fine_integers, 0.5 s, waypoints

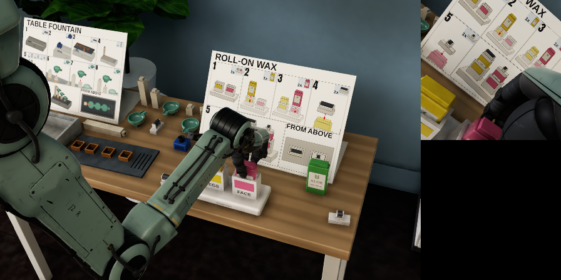R 645 -72 125, 2 -1 -100, 100 6 2, 19, tips 20 37 148, 31 75 150, 8 75 150, -13 51 67. Camera -174 -450 967, 67 39 -64, 46 -89 -6
64494,-7239,12494,21395,22674,134,1918,1979,3674,14849,3097,7497,15013,778,7508,14997,-1347,5144,6687

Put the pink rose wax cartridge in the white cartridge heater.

64471,-7261,13638,21410,22669,113,3152,1984,2911,14835,3117,8403,14980,851,8338,14970,-1347,5044,7037
